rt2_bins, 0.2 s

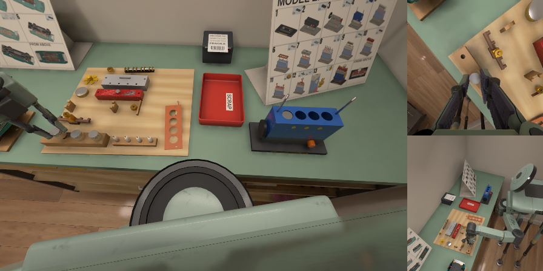R 500 363 82, 1 0 -100, 71 -71 1, 24. Base. Head -8 61. Camera 221 -9 449, 48 -7 -88, -15 -99 0

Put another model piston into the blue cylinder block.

0 128 128 139 128 128 128 255 128 128 128 128 128
